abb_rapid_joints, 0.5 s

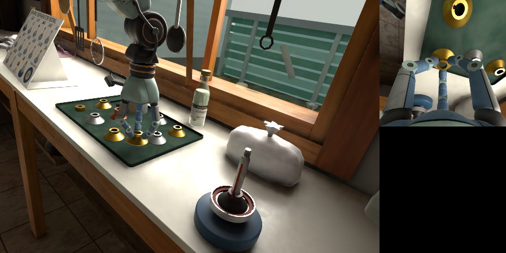R joints -15 17 114 -3 41 -5, 408 112 63, 0 0 -100, 93 37 0, 22, tips 0 -18 146, 17 10 146, -17 10 146. Torso joints 280. Base. Camera 326 -442 351, 34 84 -41, 94 -30 16
MoveAbsJ [-15.0,17.3,114.3,-3.0,41.1,-4.6], vmax, fine, tool0;
g_MoveTo 22.5;
Set_thumb [0.0,-18.2,146.1];
Set_index [16.9,9.8,146.4];
Set_middle [-17.4,10.0,146.1];
Set_torso [279.8];
Set_base [0.0,0.0,0.0];

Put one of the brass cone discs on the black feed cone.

MoveAbsJ [-6.4,5.9,116.6,-1.3,36.7,-26.4], vmax, fine, tool0;
g_MoveTo 7.5;
Set_thumb [0.0,-12.9,143.8];
Set_index [9.3,5.5,143.0];
Set_middle [-10.3,6.1,142.7];
Set_base [-0.1,0.0,0.0];
